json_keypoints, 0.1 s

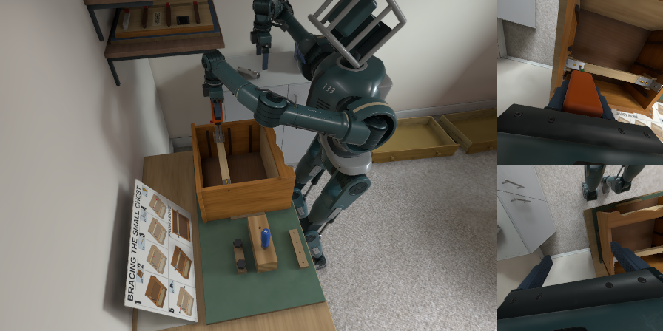R 275 -274 1217, -1 0 -100, 0 100 0, 110. L 487 -102 1116, 2 0 -100, -1 100 0, 42. Base. Camera 533 853 1850, -12 -66 -75, -98 18 0
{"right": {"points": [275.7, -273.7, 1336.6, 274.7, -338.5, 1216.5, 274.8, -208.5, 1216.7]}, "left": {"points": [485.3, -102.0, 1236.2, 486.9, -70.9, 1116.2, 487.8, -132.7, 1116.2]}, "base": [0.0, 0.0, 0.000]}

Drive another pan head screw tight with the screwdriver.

{"right": {"points": [276.5, -274.0, 1336.6, 275.5, -338.8, 1216.5, 275.5, -208.8, 1216.7]}, "left": {"points": [486.3, -102.1, 1231.6, 487.7, -76.7, 1111.6, 488.5, -126.9, 1111.5]}, "base": [-0.1, 0.1, 0.000]}
